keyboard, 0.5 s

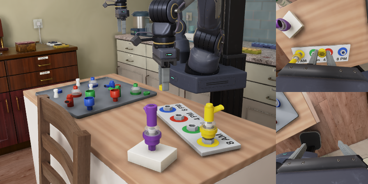R -99 184 1758, 0 100 0, -25 0 97, 110. L 73 266 904, 0 100 1, -18 -1 98, 28. Base. Camera 421, -1 30 95, 100 3 0

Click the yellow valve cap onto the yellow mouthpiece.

L> d82 r19 s84 e3 x10
